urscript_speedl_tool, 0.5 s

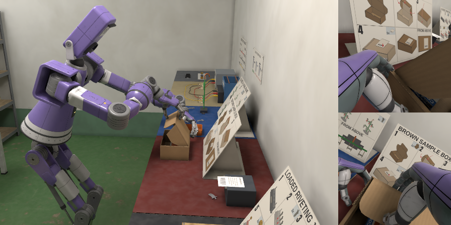R 23 586 1627, 12 99 11, 99 -11 -9, 53, tips 15 13 124, 21 81 125, 4 81 125, -12 81 122. L 85 709 1702, -34 67 -66, -89 0 46, 72, tips 15 -4 124, 21 -90 126, 4 -90 126, -12 -91 122. Base. Camera 1586, 0 33 94, 100 0 0

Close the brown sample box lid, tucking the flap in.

speedl(in_tool([-0.008, -0.039, 0.085, -0.54, 0.01, -0.06]), a=5) # right
rq_move(161) # right
set_thumb([0.001, 0.017, -0.001]) # right
set_index([0.000, -0.003, 0.001]) # right
set_middle([0.001, -0.001, 0.000]) # right
set_ring([0.000, -0.002, 0.000]) # right
speedl(in_tool([0.000, 0.000, 0.000, 0.00, 0.00, 0.00]), a=5) # left
rq_move(64) # left
set_thumb([0.000, 0.000, 0.000]) # left
set_index([0.000, 0.000, 0.000]) # left
set_middle([0.000, 0.000, 0.000]) # left
set_ring([0.000, 0.000, 0.000]) # left
set_base([0.000, 0.000, 0.000])
